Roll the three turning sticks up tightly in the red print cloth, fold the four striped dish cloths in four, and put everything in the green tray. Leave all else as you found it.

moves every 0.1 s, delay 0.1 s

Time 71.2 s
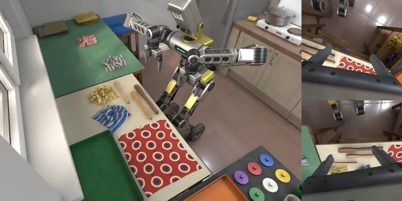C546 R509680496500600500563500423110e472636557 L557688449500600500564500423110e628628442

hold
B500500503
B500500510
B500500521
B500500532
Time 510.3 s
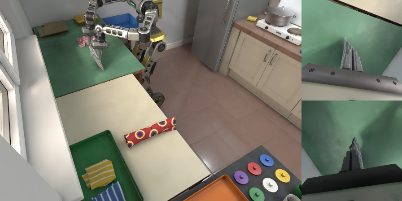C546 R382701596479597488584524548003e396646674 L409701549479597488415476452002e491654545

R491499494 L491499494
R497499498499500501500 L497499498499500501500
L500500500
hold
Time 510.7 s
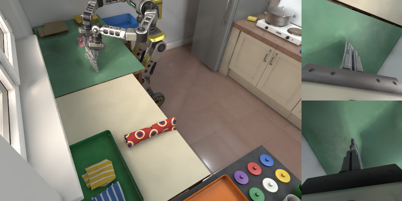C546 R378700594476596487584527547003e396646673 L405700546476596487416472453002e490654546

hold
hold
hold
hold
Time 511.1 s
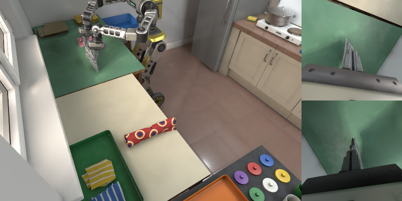C546 R378700594476596487584528547003e396646673 L405700547476596487416472453002e490654546

hold
hold
hold
hold
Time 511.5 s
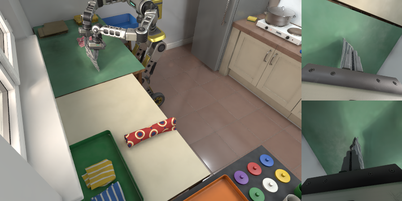C546 R378700594476596487584528547003e396646673 L405700547476596487416472453002e490654546

hold
hold
R503504502499500502500 L503504501499500502500
R507508504497500504500 L507508503498500504500
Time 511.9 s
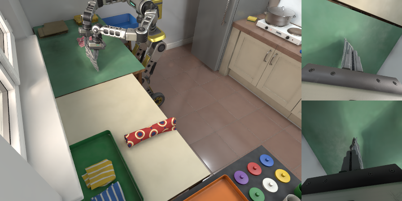C546 R378700594476596486584528547003e396646674 L405700547475596486416472453002e491654545

R511510507497500505500 L512510506497500505500
R513510508497500505500 L514509508497500505500e519500497
R516508509497500504500 L516508509498500504500
R517506511498500504500 L517506510498500504500
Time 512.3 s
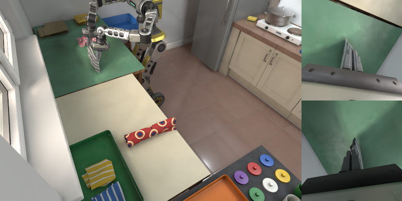C546 R383704597469593482581536546003e393647679 L410704549469593483419464454002e499655544

R519506512498500504500 L519506511498500505500
R520505512498500504500 L520505512497500505500
R520506511498500504500 L520505511497500504500
R519507510498500504500 L519507511498500504500
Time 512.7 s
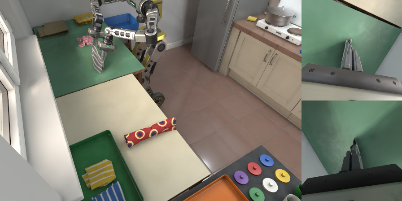C546 R392707602463591479579542545003e391648682 L419707554462590479421457456002e509656543

R518509510498500504500 L517510510498500504500
R516511510498500503500 L517512509498500503500
R515514509498500503500 L516514509499500502500
R515517509499500503500 L515516509499500503500
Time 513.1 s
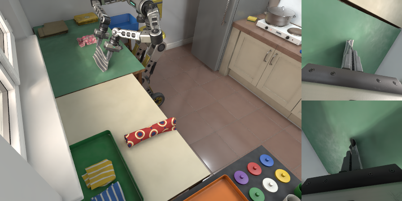C546 R399711606458588476576548543003e391650683 L426711558458587476424452457002e517656544

R516518509499500503500 L515517508498500503500
R515517508498500503500 L514517508498500503500
R514516508498500503500 L513517508498500503500
R513515507498500503500 L513516508498500503500
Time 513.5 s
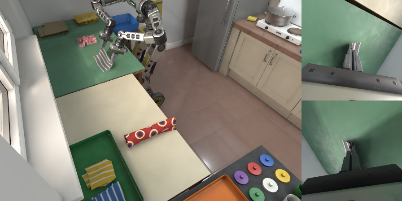C546 R405718610454585474574553542003e392655682 L432718562454585474426447458002e522658545

R513516507e503507496 L513515507
R512516508499500502500 L513515507499500502500
R512515507499500502500 L512515507499500502500
R512513507499500502500 L512514507499500502500
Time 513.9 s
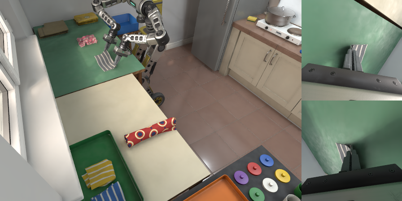C546 R411725613451583472572556541003e393659680 L438725565451583473428444459002e525659545

R509510505499500502500 L509511505499500502500
R506507504499500502500 L506507504
R503504502 L503504502499500501500
hold
